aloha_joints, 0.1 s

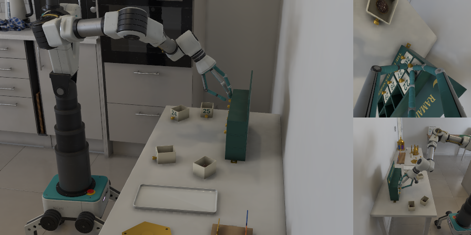R joints 107 23 -125 102 54 -59 102, 744 -56 148, 61 -6 -79, 78 -7 62, 14, tips 0 -22 199, 8 4 200, -8 5 200. Torso joints 355. Base. Camera 695 -1852 879, -9 90 -42, 100 10 0
[1.868, 0.400, -2.190, 1.787, 0.935, -1.033, 1.782, 0.08, 0.000, -0.022, 0.199, 0.008, 0.004, 0.200, -0.008, 0.005, 0.200, 0.355, 0.000, 0.000, 0.000]

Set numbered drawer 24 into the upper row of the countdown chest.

[1.891, 0.436, -2.200, 1.868, 0.927, -1.021, 1.781, 0.10, 0.000, -0.018, 0.200, 0.012, 0.007, 0.200, -0.012, 0.007, 0.200, 0.354, 0.000, 0.000, 0.000]
